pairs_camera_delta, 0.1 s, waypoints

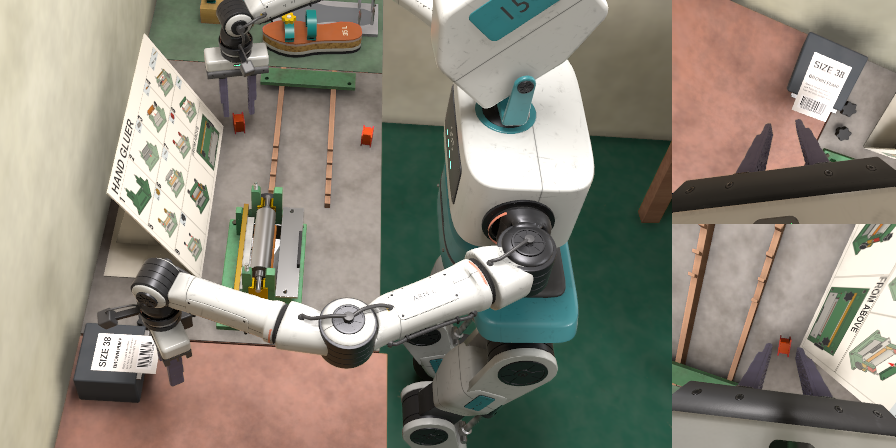R -214 -254 2144, -5 61 79, -98 13 -16, 44. L -286 246 1688, -5 61 79, -45 -72 52, 43. Base. Camera 1616, 5 -61 -79

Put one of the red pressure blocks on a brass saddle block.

R: position x=-1 y=+9 z=+11 rotation rx=+0.1 ry=+0.0 rz=+0.1 | L: position x=+0 y=+0 z=+0 rotation rx=-0.4 ry=+0.2 rz=+0.2 | base forward=+0 left=+0 turn_left=+0.0
